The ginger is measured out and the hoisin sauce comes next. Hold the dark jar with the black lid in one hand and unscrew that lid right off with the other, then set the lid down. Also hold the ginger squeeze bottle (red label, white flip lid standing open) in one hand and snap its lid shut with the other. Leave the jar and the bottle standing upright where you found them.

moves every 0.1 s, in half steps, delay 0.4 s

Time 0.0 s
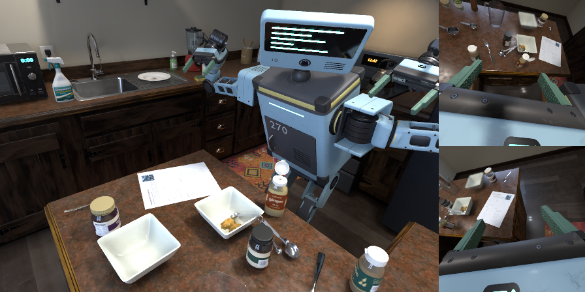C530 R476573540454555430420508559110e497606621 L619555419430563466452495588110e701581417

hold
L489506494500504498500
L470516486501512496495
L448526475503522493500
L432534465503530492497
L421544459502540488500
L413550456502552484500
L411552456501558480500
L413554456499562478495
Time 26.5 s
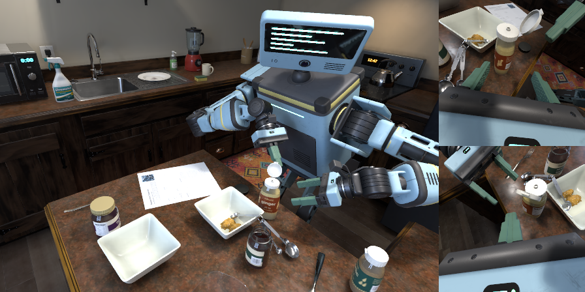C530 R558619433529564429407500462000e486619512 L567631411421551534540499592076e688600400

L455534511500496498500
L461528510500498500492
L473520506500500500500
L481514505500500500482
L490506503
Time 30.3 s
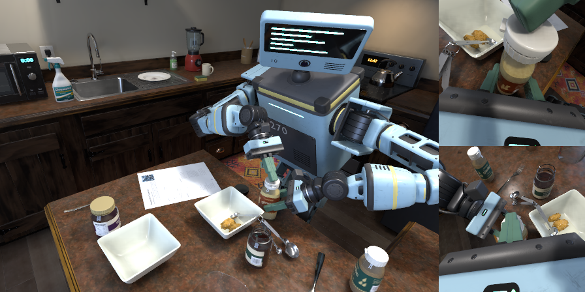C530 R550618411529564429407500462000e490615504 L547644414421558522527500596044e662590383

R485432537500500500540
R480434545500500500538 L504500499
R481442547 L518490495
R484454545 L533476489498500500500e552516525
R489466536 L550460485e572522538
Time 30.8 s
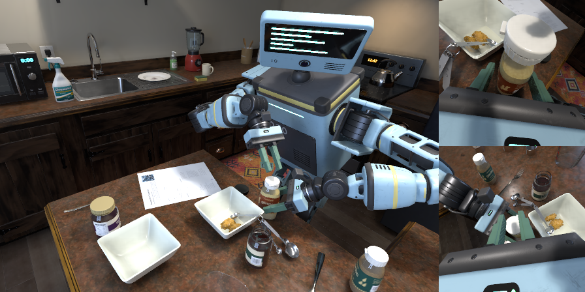C530 R549608414529565429407500462032e489609504 L547644414421557523527500596068e662590383

R491478524 L560452483e582520549
R496488513 L556446484
R499498504 L550450485500500500500
L539460490
R500500498 L527470494
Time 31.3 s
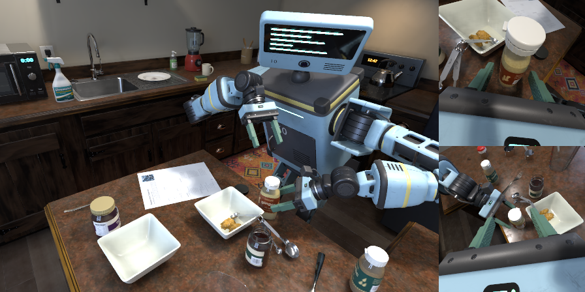C530 R545595424528565429407500463070e483602509 L552640412421558522527500596068e672593388

L514484496
hold
hold
hold
hold
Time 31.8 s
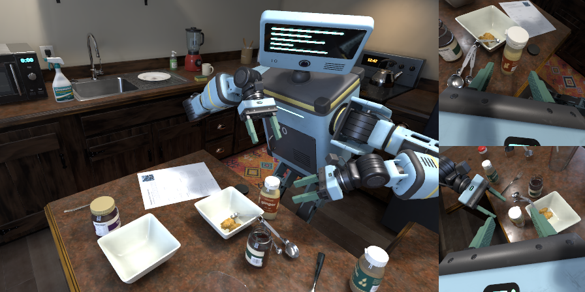C530 R544593427528565429407500463070e482601509 L566627409421557522527500596068e687597399

L500500500
hold
hold
hold
hold
hold
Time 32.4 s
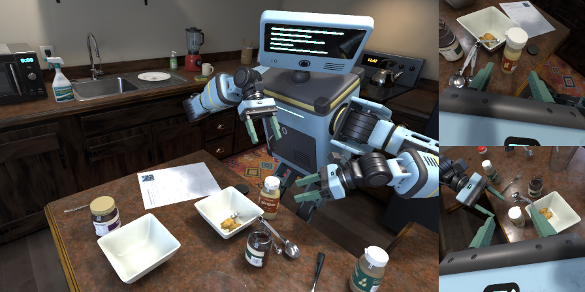C530 R544593427528565429407500463070e483601509 L567626408421557522527500596068e687597400

hold
hold
hold
hold
hold
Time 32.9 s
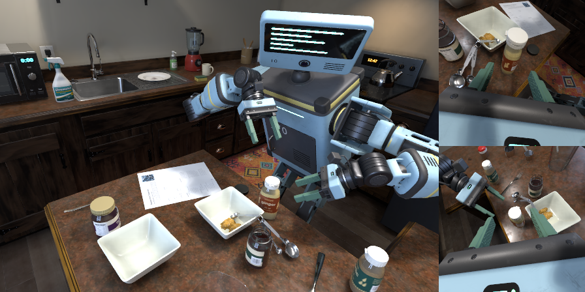C530 R544593427528565429407500463070e483601509 L567626408421557523527500596068e687597400

hold
hold
hold
hold
hold
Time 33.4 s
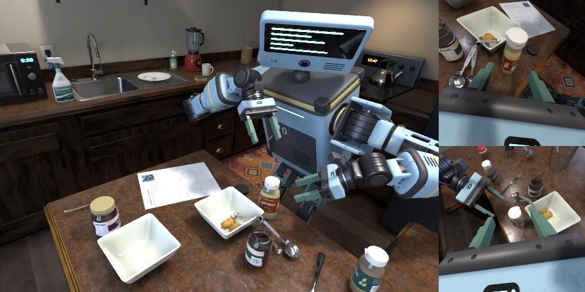C530 R544593427528565429407500463070e482601509 L567626408421557523527500596068e687597400

hold
hold
hold
hold
hold
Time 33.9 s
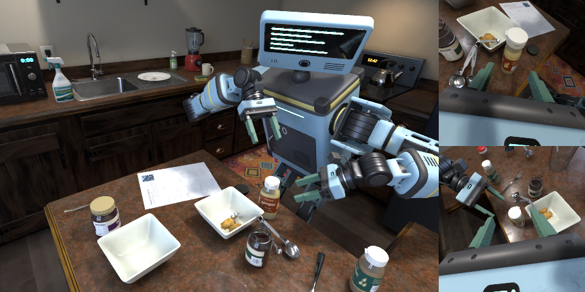C530 R544593427528565429407500463070e482601509 L567626408421557523527500596068e687597400

hold
hold
hold
hold
hold
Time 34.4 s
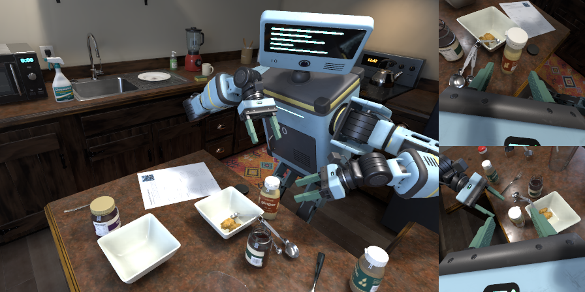C530 R544593427528565429407500463070e482601509 L567626408421557523527500596068e687597400

hold
hold
hold
hold
hold
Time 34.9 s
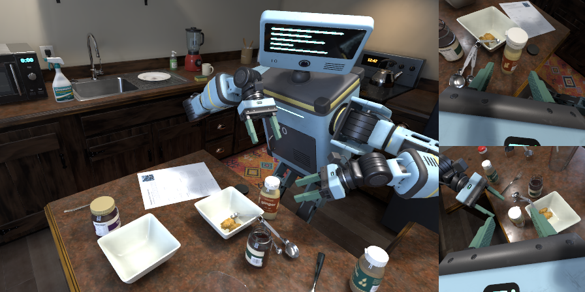C530 R544593427528565429407500463070e482601509 L567626408421557523527500596068e687597400

hold
hold
hold
hold
hold
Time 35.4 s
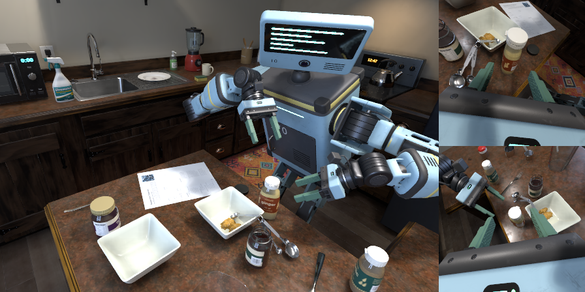C530 R544593427528565429407500463070e482601509 L567626408421557523527500596068e687597400

hold
hold
hold
hold
hold
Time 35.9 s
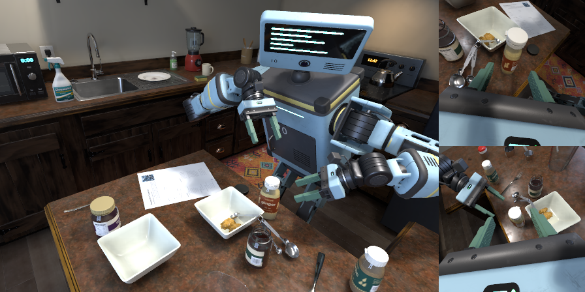C530 R544593427528565429407500463070e482601509 L567626408421557523527500596068e687597400

hold
hold
hold
hold
hold
